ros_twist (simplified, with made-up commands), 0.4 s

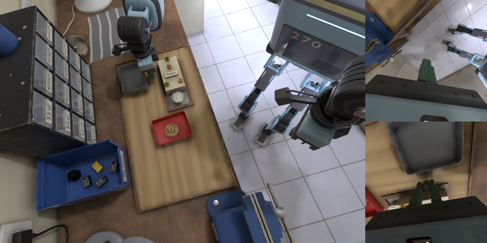R 446 -453 940, 1 0 -100, -61 -79 -1, 19. L 426 55 1086, 0 0 -100, -100 -4 0, 0. Base. Camera 670 -50 1532, -22 -28 -93, -62 78 -9

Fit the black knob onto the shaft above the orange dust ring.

right_twist: {linear: {x: -0.021, y: 0.014, z: 0.131}, angular: {x: 0.01, y: 0.00, z: -1.34}}
right_gripper: {position: 0.000}
left_twist: {linear: {x: 0.000, y: 0.000, z: 0.000}, angular: {x: 0.00, y: 0.00, z: 0.00}}
left_gripper: {position: 0.000}
cmd_vel: {linear: {x: 0.000, y: 0.000}, angular: {z: 0.000}}
